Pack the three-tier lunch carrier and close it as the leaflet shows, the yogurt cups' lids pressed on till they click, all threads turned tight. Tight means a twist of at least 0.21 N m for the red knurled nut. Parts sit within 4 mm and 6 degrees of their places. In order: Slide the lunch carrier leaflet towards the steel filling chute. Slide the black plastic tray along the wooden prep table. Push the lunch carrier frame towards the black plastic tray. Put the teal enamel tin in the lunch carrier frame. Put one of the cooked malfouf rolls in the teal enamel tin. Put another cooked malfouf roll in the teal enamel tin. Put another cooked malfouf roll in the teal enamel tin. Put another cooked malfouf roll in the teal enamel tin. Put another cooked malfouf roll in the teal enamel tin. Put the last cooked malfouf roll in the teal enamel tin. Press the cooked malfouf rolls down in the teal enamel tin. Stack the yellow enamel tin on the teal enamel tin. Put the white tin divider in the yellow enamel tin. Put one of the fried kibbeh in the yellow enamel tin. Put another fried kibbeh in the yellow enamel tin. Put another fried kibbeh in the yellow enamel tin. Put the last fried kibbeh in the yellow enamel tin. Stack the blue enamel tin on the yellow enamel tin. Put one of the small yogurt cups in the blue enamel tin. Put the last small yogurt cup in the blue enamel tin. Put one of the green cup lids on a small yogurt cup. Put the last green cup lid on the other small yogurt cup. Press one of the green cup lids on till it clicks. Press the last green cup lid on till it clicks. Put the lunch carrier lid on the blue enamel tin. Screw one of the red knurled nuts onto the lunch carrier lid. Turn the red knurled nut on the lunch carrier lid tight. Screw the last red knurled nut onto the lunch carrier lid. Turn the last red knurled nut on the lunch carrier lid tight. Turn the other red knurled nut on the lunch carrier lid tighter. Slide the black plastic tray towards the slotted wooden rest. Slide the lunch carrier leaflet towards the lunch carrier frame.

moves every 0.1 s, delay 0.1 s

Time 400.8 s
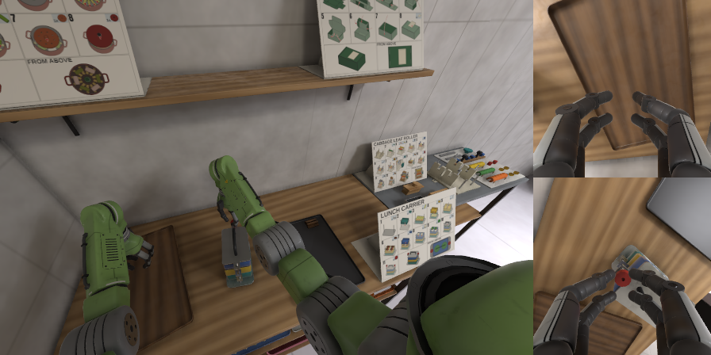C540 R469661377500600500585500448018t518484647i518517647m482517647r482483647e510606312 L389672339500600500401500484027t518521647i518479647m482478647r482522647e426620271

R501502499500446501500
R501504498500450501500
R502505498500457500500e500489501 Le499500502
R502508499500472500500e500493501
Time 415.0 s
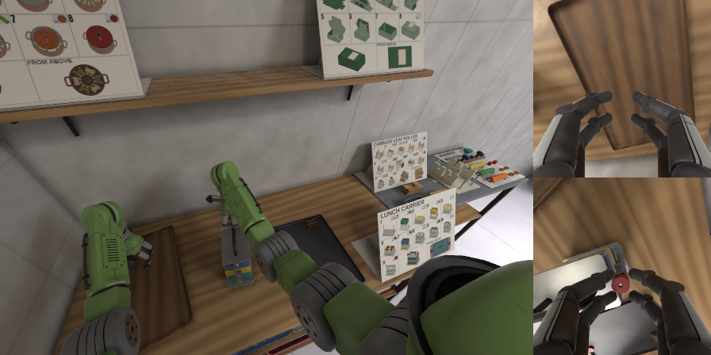C540 R469666378500600500510500599018t518483647i518517647m482517647r482484647e510617312 L389673338500600500401500484027t518521647i518479647m482478647r482522647e426621271

R501489497500477500500r500497500
R501492498500463500500r500501500
R502495499500453500500
R502496499500448500500
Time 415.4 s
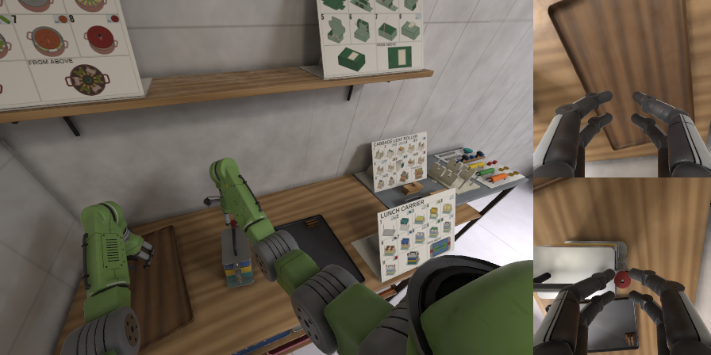C540 R469663377500600500470500595018t518483647i518517647m482517647r482482647e510616313 L389673339500600500401500484027t518521647i518479647m482478647r482522647e426621271

R502497499500446500500
R501499499500446500500
R501499499500446500500r500501500
R501499499500445500500
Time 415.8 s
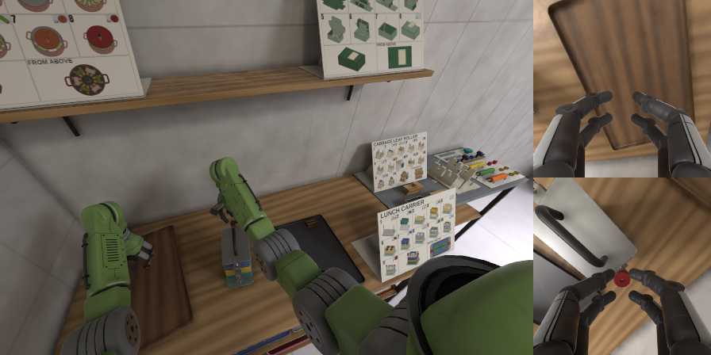C540 R469662377500600500410500544018t518483647i518517647m482517647r482483647e510615312 L389673338500600500401500484027t518521647i518479647m482478647r482522647e426621271

R502499498500445500500
R502499498500446500500
R501499499500446500500
R501499499500446500500
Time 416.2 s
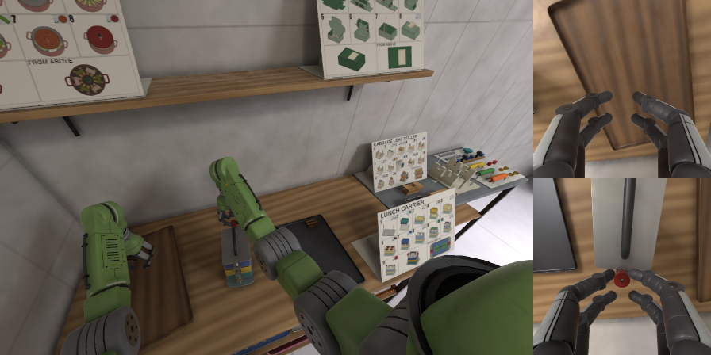C540 R469662377500600500407500464018t518483647i518517647m482517647r482484647e510613312 L389673339500600500401500484027t518521647i518479647m482478647r482522647e426621271

R501499499500446500500
R501499499500446500500
R502499499500446500500
R502499499501446500500
